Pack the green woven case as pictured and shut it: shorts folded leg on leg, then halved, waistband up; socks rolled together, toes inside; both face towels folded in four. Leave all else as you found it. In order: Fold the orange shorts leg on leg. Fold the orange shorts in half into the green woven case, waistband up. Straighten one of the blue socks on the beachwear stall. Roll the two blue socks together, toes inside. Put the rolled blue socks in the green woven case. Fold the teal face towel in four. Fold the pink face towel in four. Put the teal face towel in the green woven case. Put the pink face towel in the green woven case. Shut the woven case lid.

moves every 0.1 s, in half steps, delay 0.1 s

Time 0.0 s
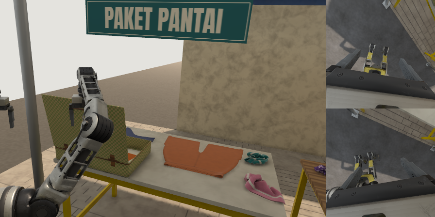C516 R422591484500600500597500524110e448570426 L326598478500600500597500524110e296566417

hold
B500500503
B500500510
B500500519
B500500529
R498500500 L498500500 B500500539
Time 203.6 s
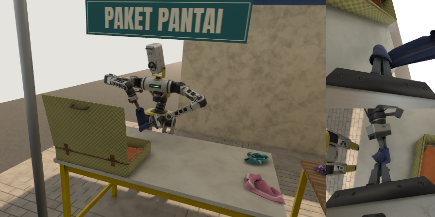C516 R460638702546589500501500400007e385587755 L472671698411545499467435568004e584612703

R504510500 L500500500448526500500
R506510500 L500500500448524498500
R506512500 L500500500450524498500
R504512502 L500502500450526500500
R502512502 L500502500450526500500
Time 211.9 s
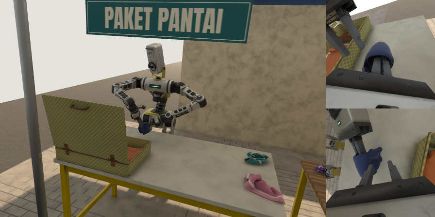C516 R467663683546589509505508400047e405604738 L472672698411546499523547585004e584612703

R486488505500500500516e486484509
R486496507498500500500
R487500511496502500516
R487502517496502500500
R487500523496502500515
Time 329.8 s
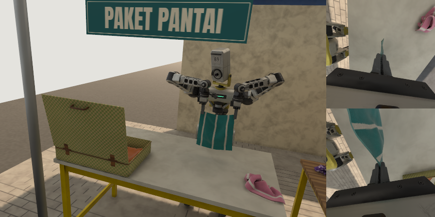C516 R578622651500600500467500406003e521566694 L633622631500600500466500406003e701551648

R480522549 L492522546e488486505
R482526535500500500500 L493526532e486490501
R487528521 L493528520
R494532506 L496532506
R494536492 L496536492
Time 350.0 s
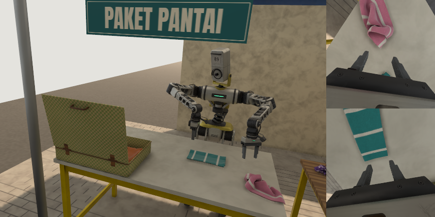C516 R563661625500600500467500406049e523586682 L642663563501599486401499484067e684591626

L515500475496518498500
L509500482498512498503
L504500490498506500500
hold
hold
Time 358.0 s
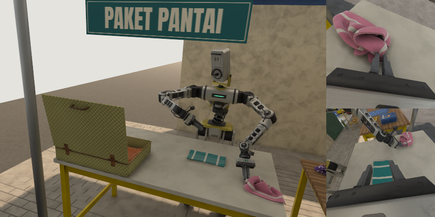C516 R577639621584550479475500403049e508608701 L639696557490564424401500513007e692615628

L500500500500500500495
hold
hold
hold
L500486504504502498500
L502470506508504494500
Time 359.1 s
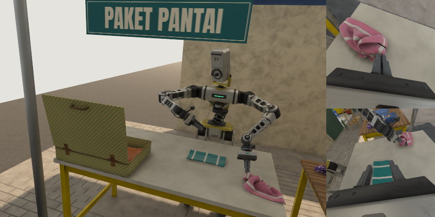C516 R577639621584550479475500403049e508608701 L640683560490573433402505520003e697603628

L499438516519510489500
L501440516517510489500
L501442516517510489500e502458504
L499446516515516487500e498458504
L495448516513524485500
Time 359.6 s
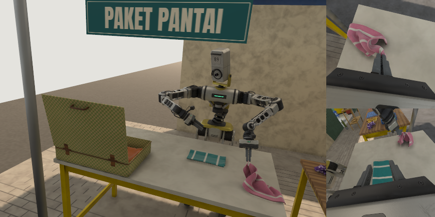C516 R577639621584550479475500403049e508608701 L640667564493584446405511530003e699590629

L495450516511526484500
L497450516509526484500
L497450518509526484500
L497452518511526484500
L495454518511526484500
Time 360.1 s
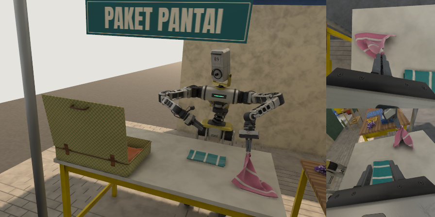C516 R577639621584550479475500403049e508608701 L639653568494590456417519552003e700582631

L493454518509528484500
L493456520509528484500e488474503
L493456520511526484500
L495458520511526482500
L493458522511526484500
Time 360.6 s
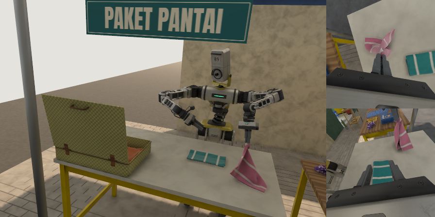C516 R577639621584550479475500403049e508608701 L638641574497594466435524572003e698576632

L493458522509526484500
L493456524509526484500
L493458524511526484500
L493458524511526484500
L493458526509526486500e482476505
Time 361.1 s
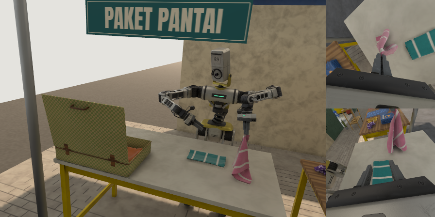C516 R577639621584550479475500403049e508608701 L636629580504597474459525588003e694571633

L493458528509528488500e486474507
L493458528511528488500
L491460530511528488500
L489460532509528488500
L488460534509528488500
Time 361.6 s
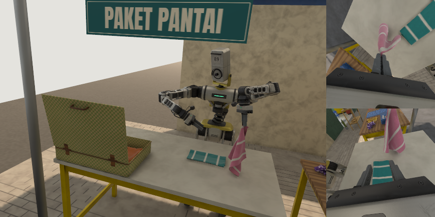C516 R577639621584550479475500403049e508608701 L634618587510598481485520597003e690565634

L488460536509528488500e479472513
L488460536511528488500e479470515
L486460537511528488500
L486462537509528488500
L486462537509528488500
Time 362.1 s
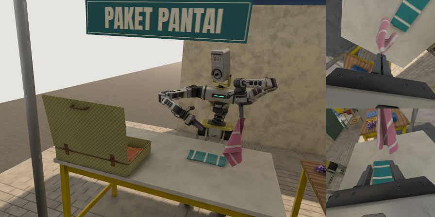C516 R577639621584550479475500403049e508608701 L630607597516598486513512598003e686559637

L486462539511528488500
L488468536508526490500
L491474532506522492500
L491480524506516494500e487484511
L493484516504510494500e487482513
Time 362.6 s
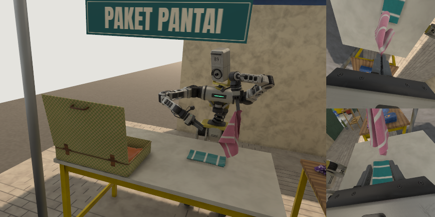C516 R577639621584550479475500403049e508608701 L627598606522597488537503593003e681555639

L496492508502506498500e494490508
hold
hold
hold
hold
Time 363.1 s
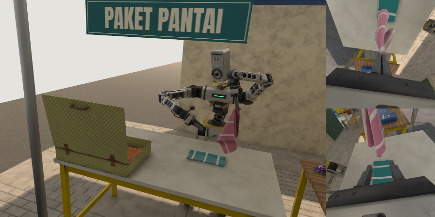C516 R577639621584550479475500403049e508608701 L626596608523597489541500591003e680553641

hold
hold
hold
hold
hold
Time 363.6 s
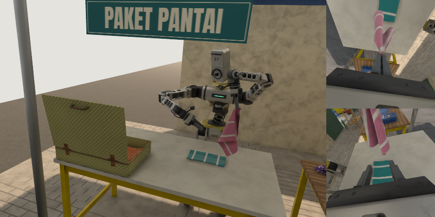C516 R577639621584550479475500403049e508608701 L626596608523597489541500591003e680553641

hold
hold
hold
hold
hold
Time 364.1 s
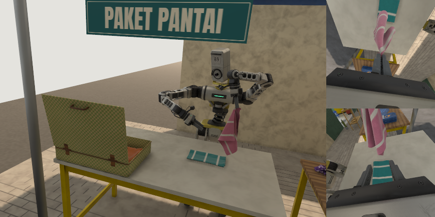C516 R577639621584550479475500403049e508608701 L626596608523597489541500591003e680553641

hold
hold
hold
hold
hold
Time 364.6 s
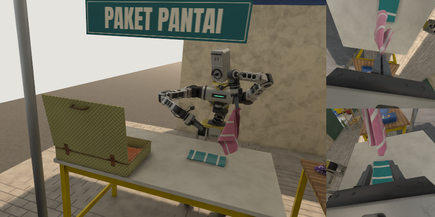C516 R577639621584550479475500403049e508608701 L626596608523597489541500591003e680553641

hold
hold
hold
hold
hold
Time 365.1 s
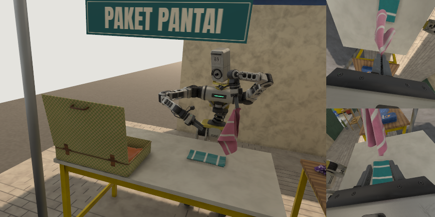C516 R577639621584550479475500403049e508608701 L626596608523597489541500591003e680553641

hold
hold
hold
hold
hold
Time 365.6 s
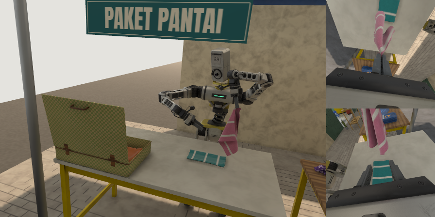C516 R577639621584550479475500403049e508608701 L626596608523597489541500591003e680553641

hold
hold
hold
hold
hold
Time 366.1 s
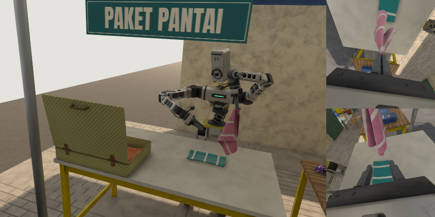C516 R577639621584550479475500403049e508608701 L626596608523597489541500591003e680553641

hold
hold
hold
hold
hold
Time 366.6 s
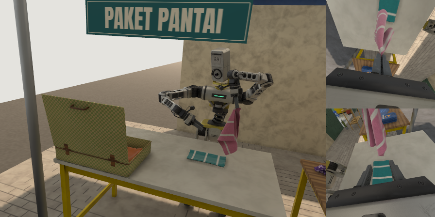C516 R577639621584550479475500403049e508608701 L626596608523597489541500591003e680553641

hold
hold
hold
hold
hold
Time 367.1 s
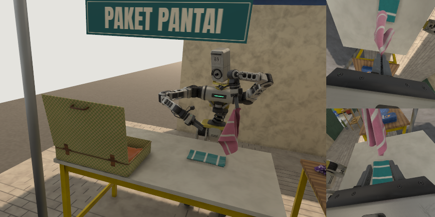C516 R577639621584550479475500403049e508608701 L626596608523597489541500591003e680553641

hold
hold
hold
hold
hold
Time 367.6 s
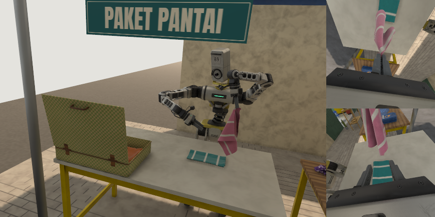C516 R577639621584550479475500403049e508608701 L626596608523597489541500591003e680553641

hold
hold
hold
hold
hold
hold
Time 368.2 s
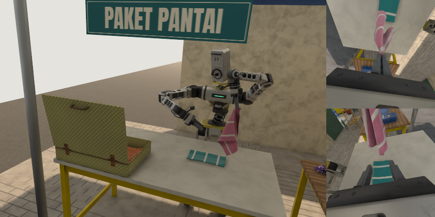C516 R577639621584550479475500403049e508608701 L626596608523597489541500591003e680553641

hold
hold
hold
hold
hold
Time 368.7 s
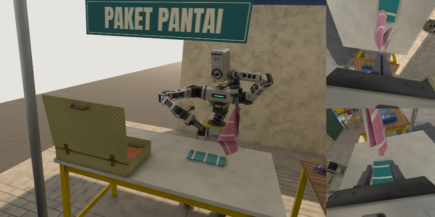C516 R577639621584550479475500403049e508608701 L626596608523597489541500591003e680553641

hold
hold
hold
L500500500500502498500
L500500500498506496500
L500498500496512496500
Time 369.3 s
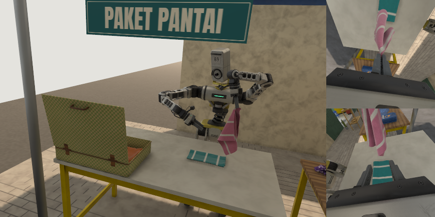C516 R577639621584550479475500403049e508608701 L626596608524596489542500591003e680553641

L498498500494520494500e498486510
L496496498492526492500e495478518
L496496498492528490500
L496498498492528490500
L498496498492528490500
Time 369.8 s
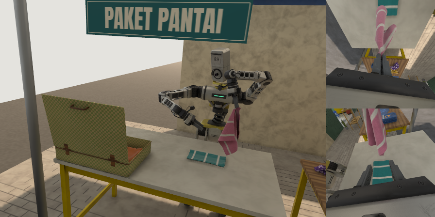C516 R577639621584550479475500403049e508608701 L626595608528594478560501580003e679550643

L498496498490530492500
L498496498490530492500e506490508
L498498498492528490500
L498498498492528490500
L498496498490528492500
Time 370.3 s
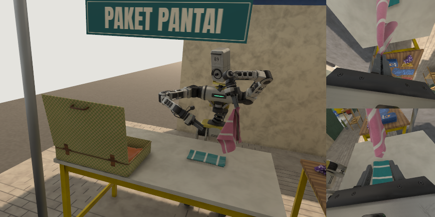C516 R577639621584550479475500403049e508608701 L625595607528589463579500561003e680548645

L500496498490528494500
L498496498488528495500
L498498496488528495500
L498498498488528495500e522496509
L498496498488528497500
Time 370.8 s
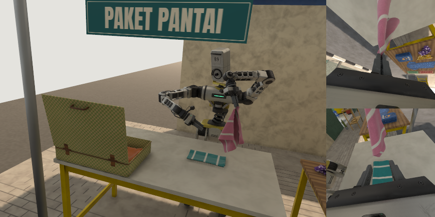C516 R577639621584550479475500403049e508608701 L625594607521583448592501539003e684548646

L498496498488528497500
L498498498488528497500
L498498498488528495500
L498496500488528495500
L496496500488528497500
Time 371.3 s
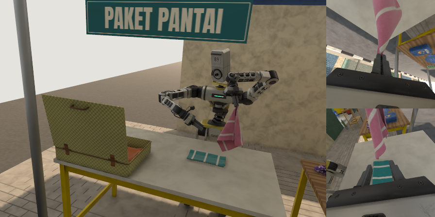C516 R577639621584550479475500403049e508608701 L624593606509575435599501514003e691548647

L496498498488528499500
L496498496488528499500
L496498498488528501500
L496498498488530503500
L498498498488530503500
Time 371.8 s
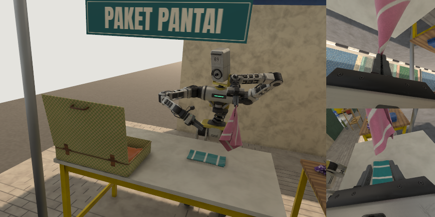C516 R577639621584550479475500403049e508608701 L623592606490567427599501488003e699551647

L498496498488528503500
L496496498488528505500
L498498498488528505500
L500498498488528503500
L498498498488528503500
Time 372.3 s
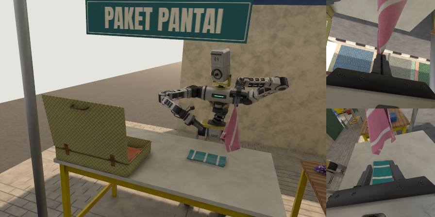C516 R577639621584550479475500403049e508608701 L623591605468558425593502462003e711558647

L498496498490526504500
L500498498492522504500
L500498500494516502500
L498500500494510502500
L498500500496506502500
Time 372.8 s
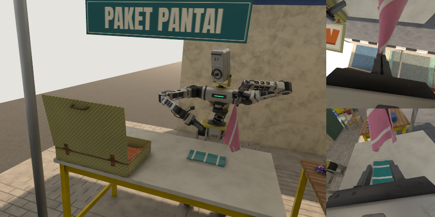C516 R577639621584550479475500403049e508608701 L622591605452551428583500445003e720566649

L500500500
hold
hold
hold
hold
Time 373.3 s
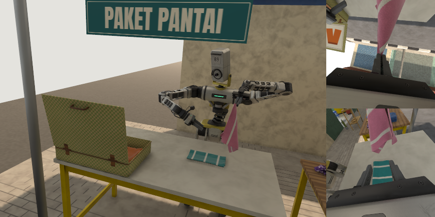C516 R577639621584550479475500403049e508608701 L622591605451550429582500443003e721567649

hold
hold
hold
hold
hold
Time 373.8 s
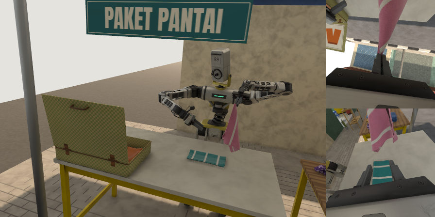C516 R577639621584550479475500403049e508608701 L622591605451550428582500443003e721567649

hold
hold
hold
hold
hold
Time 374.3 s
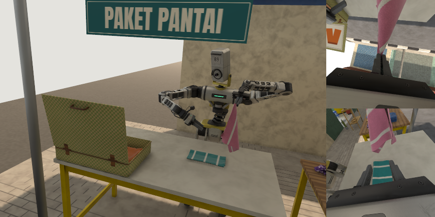C516 R577639621584550479475500403049e508608701 L622591605451550428582500443003e721567649

hold
hold
hold
hold
hold
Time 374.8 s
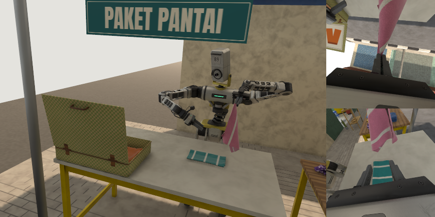C516 R577639621584550479475500403049e508608701 L622591605451550428582500443003e721567649

hold
hold
hold
hold
hold
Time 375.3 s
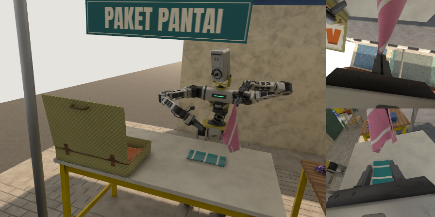C516 R577639621584550479475500403049e508608701 L622591605451550428582500443003e721567649

hold
hold
hold
hold
hold
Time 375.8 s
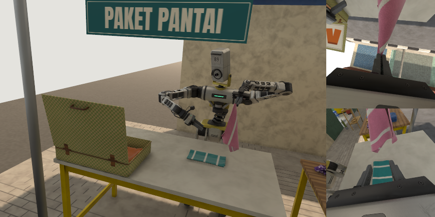C516 R577639621584550479475500403049e508608701 L622591605451550428582500443003e721567649

hold
hold
hold
hold
hold
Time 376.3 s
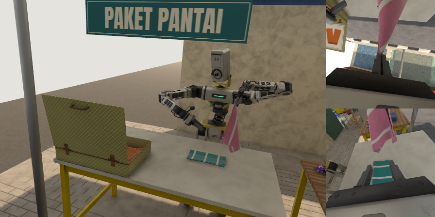C516 R577639621584550479475500403049e508608701 L622591605451550428582500443003e721567649

hold
hold
hold
hold
hold
hold
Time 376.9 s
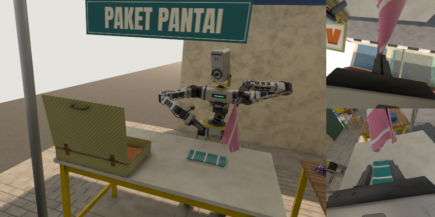C516 R577639621584550479475500403049e508608701 L622591605451550428582500443003e721567649

hold
hold
hold
L500498500496504502500
L498496500492508508500
L496496500485512513500
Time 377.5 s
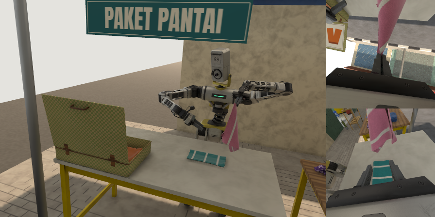C516 R577639621584550479475500403049e508608701 L622590605449548428582500442003e722567649

L496494500481514515500
L496492502479516517500
L496490502479518517500
L496490504483520515500
L496492506487524513500
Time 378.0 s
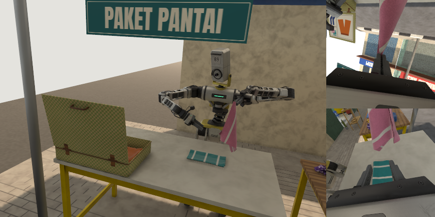C516 R577639621584550479475500403049e508608701 L621588605434527430573500431003e729576651

L494494508491528512500
L494494508494528510500
L494494508494530508500
L492494508496530508500
L492494510496532508500e507492512
